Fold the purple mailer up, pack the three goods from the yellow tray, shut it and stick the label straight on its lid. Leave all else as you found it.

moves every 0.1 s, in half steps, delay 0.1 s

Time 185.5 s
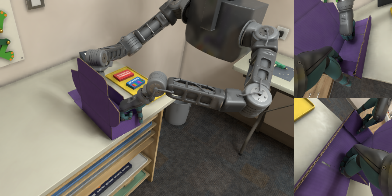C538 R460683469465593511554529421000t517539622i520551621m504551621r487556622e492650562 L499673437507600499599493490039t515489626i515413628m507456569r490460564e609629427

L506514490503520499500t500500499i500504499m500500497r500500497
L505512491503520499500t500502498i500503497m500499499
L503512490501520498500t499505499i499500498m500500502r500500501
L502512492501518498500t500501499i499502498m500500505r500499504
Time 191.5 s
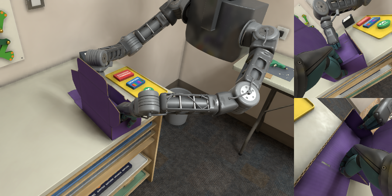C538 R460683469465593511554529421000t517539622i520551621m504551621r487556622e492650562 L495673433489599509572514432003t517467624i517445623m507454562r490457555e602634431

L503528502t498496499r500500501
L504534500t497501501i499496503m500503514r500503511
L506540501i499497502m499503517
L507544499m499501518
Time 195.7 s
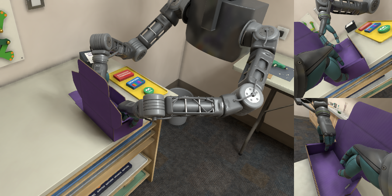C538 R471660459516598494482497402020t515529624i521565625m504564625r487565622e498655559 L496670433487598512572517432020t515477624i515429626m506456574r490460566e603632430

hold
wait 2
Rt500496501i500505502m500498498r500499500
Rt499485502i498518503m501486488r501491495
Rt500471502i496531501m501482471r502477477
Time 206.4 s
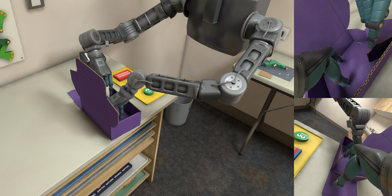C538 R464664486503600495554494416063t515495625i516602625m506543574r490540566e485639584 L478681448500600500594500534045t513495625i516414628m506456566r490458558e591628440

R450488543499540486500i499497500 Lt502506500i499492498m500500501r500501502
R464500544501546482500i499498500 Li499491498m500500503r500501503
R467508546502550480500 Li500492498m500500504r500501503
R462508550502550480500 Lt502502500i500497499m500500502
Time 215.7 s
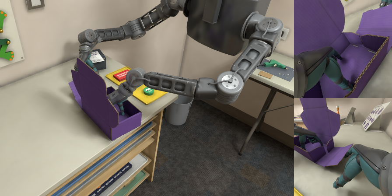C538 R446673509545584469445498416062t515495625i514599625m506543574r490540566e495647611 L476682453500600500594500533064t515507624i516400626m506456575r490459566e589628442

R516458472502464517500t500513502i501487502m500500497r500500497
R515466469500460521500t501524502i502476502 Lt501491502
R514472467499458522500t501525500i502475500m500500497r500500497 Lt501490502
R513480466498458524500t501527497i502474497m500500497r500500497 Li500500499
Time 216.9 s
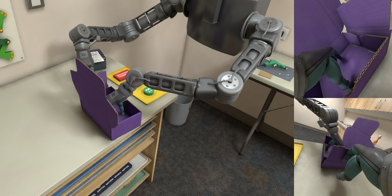C538 R454663488519596480526476407032t515515624i515581625m506543574r490540566e487643588 L476682454500600500595500533063t515506624i515400625m506456575r490459566e589628442

R520504465483474509500t500501500i500502500 Lt502487502
R519506467482474508500i500501500
R520508468481472505500t500503500i500497500
R523514467486472504500t500509499i501495500m500500499r500500499 Li501504501
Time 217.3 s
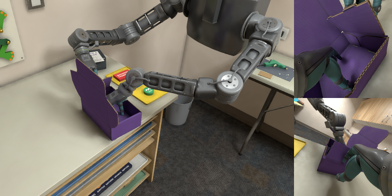C538 R456663481518594472544466417027t515516624i515573624m506543574r490540566e488643581 L476682454500600500595500533062t514505624i514401625m506456575r490459566e589628442

R527520465492474502500t501518497i502490499m500500497r500500497
R528528467502480504500t500501500i500506502m500500501r500500501
R525534475512488507500r500500501 Li501503501
R521538484520498514500i498515503m500500502 Lt502489502
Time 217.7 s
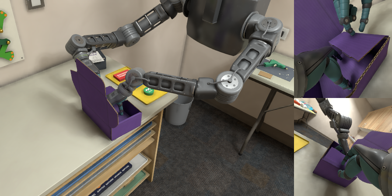C538 R460667474519594474557467425019t515523624i516571625m506543574r490540566e488641573 L476682453500600500594500533060t515504624i515401625m506456575r490459566e588628442

R514534492522504515500i499509501
R507524499515504511500
Ri500501500 Lt501491501
Ri500499500 Li500505501
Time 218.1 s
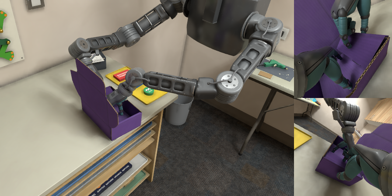C538 R462671473512598482558479421026t515520624i515579626m506543575r490540566e488641572 L476682453500600500594499533060t515503625i515401625m506456575r490459566e588628442

Ri500498500
Ri500497500 Lt501492501
Ri500496500
Ri501499500
Rt500507499i501492499m500500499r500500499 Lt501492501
R500506504m500500497r500500498
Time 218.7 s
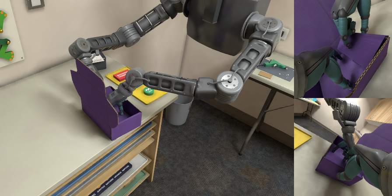C538 R462671473512598482558479421025t515521624i515578626m506543574r490540566e488641572 L476682453500600500595500533060t515504625i515401625m506456575r490459566e588628442

R497508505t500506499i501492499 Lt501493501
R496508507i501492499m500500498r500500498
R494508506
R494506506501502498500m500500499 L508516502i500505501
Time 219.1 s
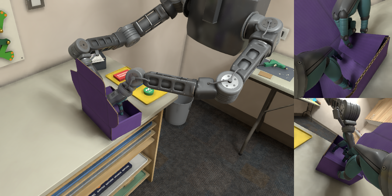C538 R461672473512598482558479421020t515525623i515577625m506543572r490540563e488641572 L476682453500600500595500533060t515504624i515401625m506456575r490459566e588628442

R494506506 L504482505501498498500t501494501
R493506508 L501448507503496502500
R493506508502502501500 L492442509515488511500t500501501i500502501
R493506505 L492464507527480518500t499506499i500496499
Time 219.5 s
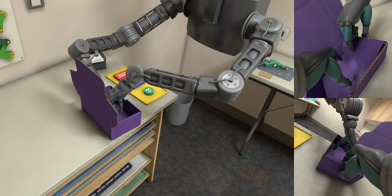C538 R460672474512598483557479421019t515525623i515575625m506543571r490540563e488641572 L476674455498600504593500536053t516499626i515405626m506456575r490459566e589626441

Rt501503500i501493499 L492488509534474521500t499506499
R499504502500502500500t501504500i500493499 L491494511535472524500i500496499
L488496514535474524500t500503500
Rt501505499 L488496514536474522500e520530505
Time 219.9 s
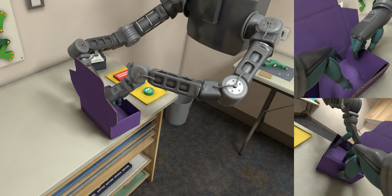C538 R460673474512598483556479420018t515525624i515573625m506543571r490540563e488641572 L473672458479594526585504553062t515505625i515400625m506456575r490459566e594633441

R499504502 L488496514534474521500
L489498512532474520500
L494500510522484515500
L497500505
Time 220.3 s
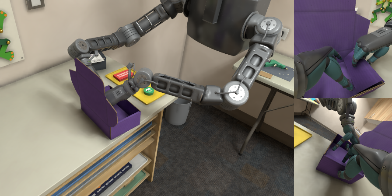C538 R460673474512598483556479420018t515526623i515573625m506543571r490540563e488641572 L470671461462583540574501567063t515506625i515400625m506456575r490459566e597639443

hold
hold
hold
L493510508
L485516514500498500500
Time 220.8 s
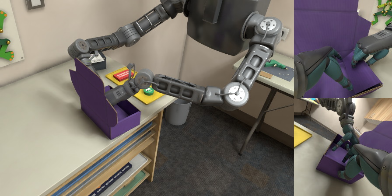C538 R460673474512598483556479420017t515526623i515573625m506543571r490540563e488641572 L470671461461583541574502567063t515506625i515400625m506456575r490459566e597639444

L480522519
L481524517
L484526516
Rt501505500i500494500 L486526517
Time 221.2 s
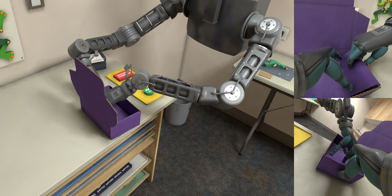C538 R460673474512598483556479420016t515526623i515571625m506543571r490540563e488641572 L466675464461583540574502568064t515507625i515400625m506456575r490459566e593640448

Rt501506499i501494499 L486526520t500499500
Rt501507499i501494499m500501499r500501499 L484522521
Rt501509499i501493499 L482518524t500499499
Rt501509498i501494499 L480512523501500503500
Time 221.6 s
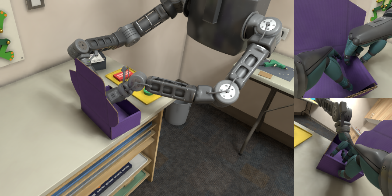C538 R460673475512598483556479420009t515529623i516563624m506544570r490541562e488641572 L463680468461583541574501568064t515507624i515400625m506456575r490459566e590641452

R500500500t501511498i500494499m500500499r500500499 L503500499500500500500
Rt501514497i500495499 Lt504497501
Rt502515496i501494498m500500499r500500499
Rt502514496i501489496m500500499r500500499
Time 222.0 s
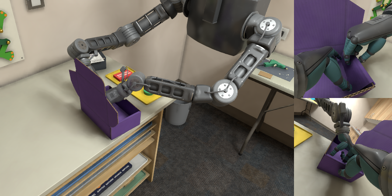C538 R459673475512598483556479420005t514531624i516560624m507544569r490541561e488641572 L463680468461583540574501568064t514506624i515400625m506456575r490459566e590641452

Rt502516495i501488496m500500499 Lt503498501
Ri502488496m500500499r500500499 L498500503
Rt503518495i503487496m500500499 L486504517503500502500
Rt503519494i502486495m500500499r500501499 L473508531506500506500
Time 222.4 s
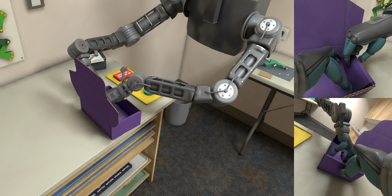C538 R459673475512598483556479420005t514531624i516558623m507544568r490541560e488641572 L463680468461583540574501568064t514507624i515400625m506456575r490459566e589641452

Rt503522493m500500499r500501499 L472510537506500506500t505498501
Rt503525491m500500498r500501498 L478510536506500506500t507496502
Rt504526491 L485512531t509496502i505499501
Rt503524492i501494497m500501498r500501498
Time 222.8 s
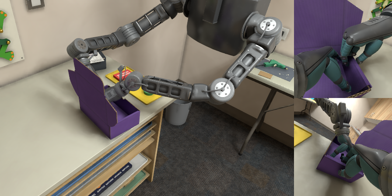C538 R458673475511598483556480420003t514530624i517552622m507544566r490542558e488641572 L458680471458580543573501568065t511507624i513400625m506456575r490459566e587642456

R510502494t503520494i500498499m500501498r500501498 Lt509496501
Rt503516495i500501500m500501498 Lt506497501i502502501
Rt503515496i500502501 Lt503493502i501508502m500500499r500500498
Rt503513496i499503501 Lt503487503i501514503m500500497r500500497
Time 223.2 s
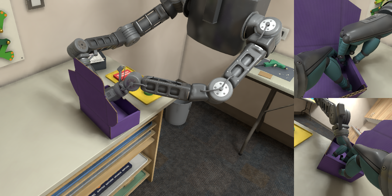C538 R458673475511598483556480419003t514531624i517553622m507545564r490543556e488641572 L458681473459580543573501568064t513507624i514399625m506456575r490459566e587642456

Rt502512497 Lt503480503i502520503r500500497
R506504494t501501500i498508503m500499505r500498504 L502500505500500500500i502519503m500500497r500500497
R500506496498498499500t502501501m499498511r500496508 L503500502t504485502i503513502m500500497r500500497
R499514497 Lt503491501i502506501m500500497r500500497
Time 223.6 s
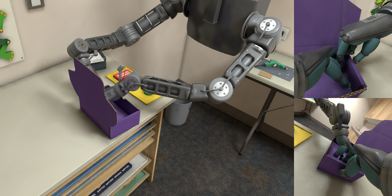C538 R459673475512598483556480420008t514529624i516559624m507544566r490542559e488640572 L459681473459580543573501568047t512497626i513413628m506456571r490459562e587642456

R501520498t502504500r500499506 Lt502498500i501499500m500500497r500500497
R503526499t502505499 Lt502501500i501497500m500500497r500499497
R503534499t502506499m500501504 Lt502503499i501495499m500500497r500499497
R502538501t502507498 Lt502505499i501493499m500500497
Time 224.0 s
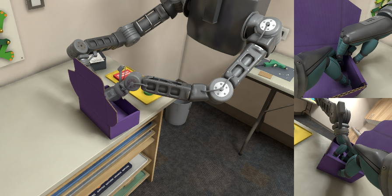C538 R458674475511598482557479421010t515527625i515562625m506543569r490540566e488641572 L459681472459580543573501568044t513494627i514414628m506456567r490459558e587642456

R502542501504500498500t501508498m500501505 Lt502506499i501493499m500499498r500499499
R502544504t501509498m500500507 L504500500498500499500t502506499i501493499m500499500r500500501
R503544502t501510498m500500509 L509500496497500498500t502507499i501495499m500500502r500500502
Rt501511498m500499511 Li501495499m500501503r500501503
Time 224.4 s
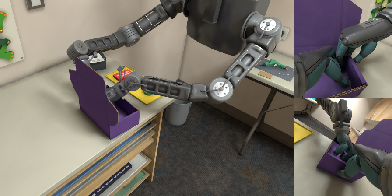C538 R458675474510598481557479421011t515527625i515562625m507545566r490540566e488641572 L459681472459581543573501568053t514499625i515407627m506455565r490458558e587642455

Rt501512498m500499512 Lt500504500m500501504r500501503
Lt500504499i500496499m500501507r500502507
Rt501513497m499498513r500501500 L504500498m500500506r500501506
Rt500513497m499499514
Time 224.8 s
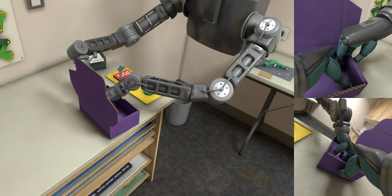C538 R458675474510598481557479421010t516528625i515562625m507545566r490540566e488641572 L459681472459581542573502568060t515505625i515402626m506457572r490460564e588642455

Rt500514497m499499515
Rm499499516 Lt500501500m500500501
Rt500515496m499499517r500499500
Rm499500517 L505500498
Rt500516496 L509500496
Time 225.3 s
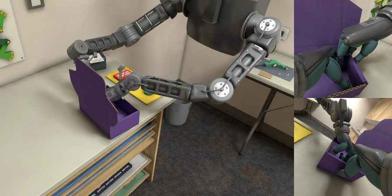C538 R458675475509598481557479421009t515529625i515562625m507543568r490540566e488641572 L459681472459581542573502568063t515506624i515400625m506457574r490460566e588642455

Rm499502516
Rt500517495m499502517
hold
Rt500517495m499503517
hold
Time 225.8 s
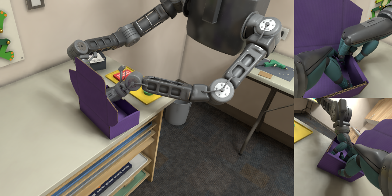C538 R458674475509598481557479421008t515530625i515562625m506544568r490540566e488641572 L460681472459581542573502568063t515506624i515400625m506457574r490460566e588642455

R506540501t500517494m499503517 L507496492498498496500
R507534499t501518494 L509494484496496495500
R507528499m499503517 L508494486
R507524499 L506500494
R506526510m499502515 L502502508
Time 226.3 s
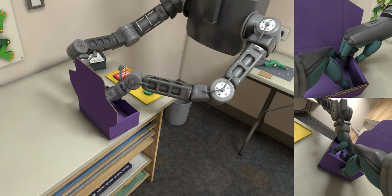C538 R457674474510598481557479421004t514535623i515562625m506545573r490540566e488641572 L460680469460582540572502569063t515506624i515400625m506457574r490460566e588642454

R504528518505502496500t502511496m499502515 L497502517498502499500
R501530526t502509497 L493502524498504499500e487492506
R497532533505502496500t501505498m500501509 L493502528500504500500e484492507
R497534537505502496500t501502500i500499500m500500507 L494504531
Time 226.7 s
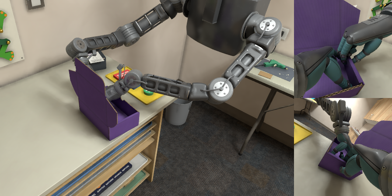C538 R456672476510598481556478420000t515542621i515564626m505546581r490540566e488641574 L459679472461583540573502568063t512506624i515400625m506457574r490460566e586641455

R499534538t501496501i500501500m500499506 L497502530502502501500t503500500
R499524530t500493502m500499505 L507496516t505500501
R501512519505496498500t500487502i500502499m500499505 L521488496t507499501
R499500513t499484502i500506499m501498503 L529480477t507499501
